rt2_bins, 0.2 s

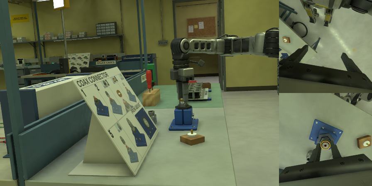R 311 -460 119, -1 0 -100, 0 100 0, 31. L 246 133 379, 0 0 -100, 0 100 0, 110. Camera 954 638 347, -38 -91 -15, -92 39 -7

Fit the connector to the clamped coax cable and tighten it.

0 128 128 128 128 127 128 211 128 128 128 128 128 128 0
